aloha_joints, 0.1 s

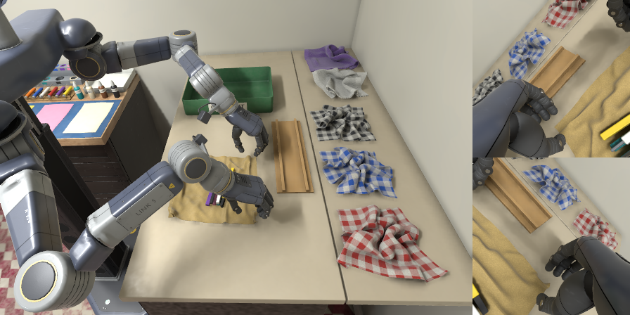R joints 49 74 -73 91 60 -73 23, 576 -206 50, -1 0 -100, 97 26 -1, 35, tips 15 22 124, 21 72 126, 4 72 125, -13 72 122, -28 74 109. L joints 19 86 -86 83 57 -71 53, 576 1 50, -1 0 -100, -97 26 1, 30, tips 15 -25 124, 21 -70 125, 4 -69 126, -12 -70 121, -28 -72 109. Torso joints 562. Base. Camera 602 -637 641, -7 71 -70, 100 4 -7
[0.324, 1.509, -1.493, 1.455, 0.998, -1.233, 0.932, 0.31, 0.015, -0.025, 0.124, 0.021, -0.070, 0.125, 0.004, -0.069, 0.126, -0.012, -0.070, 0.121, -0.028, -0.072, 0.109, 0.855, 1.288, -1.274, 1.596, 1.041, -1.268, 0.397, 0.36, 0.015, 0.022, 0.124, 0.021, 0.072, 0.126, 0.004, 0.072, 0.125, -0.013, 0.072, 0.122, -0.028, 0.074, 0.109, 0.562, 0.000, 0.000, 0.000]

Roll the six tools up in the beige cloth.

[0.322, 1.497, -1.500, 1.454, 0.983, -1.231, 0.944, 0.21, 0.015, -0.029, 0.123, 0.021, -0.068, 0.124, 0.004, -0.067, 0.125, -0.012, -0.068, 0.122, -0.028, -0.070, 0.109, 0.855, 1.276, -1.283, 1.597, 1.024, -1.262, 0.408, 0.36, 0.015, 0.022, 0.124, 0.021, 0.071, 0.126, 0.004, 0.072, 0.125, -0.013, 0.072, 0.122, -0.027, 0.075, 0.109, 0.562, 0.000, 0.000, 0.000]
